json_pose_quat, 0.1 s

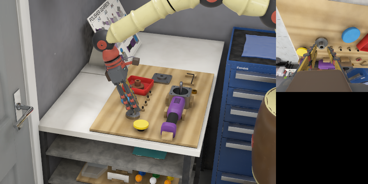R 668 53 64, -41 -4 -91, 8 -100 0, 40. Base. Camera 385 1549 943, 15 -87 -48, -98 -19 2
{"arm": {"position": [0.668, 0.053, 0.064], "rotation": [0.010, 0.977, 0.041, -0.209], "gripper": 0.040}, "base": [0.000, 0.000, 0.000]}

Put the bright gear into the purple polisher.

{"arm": {"gripper": 0.012}}
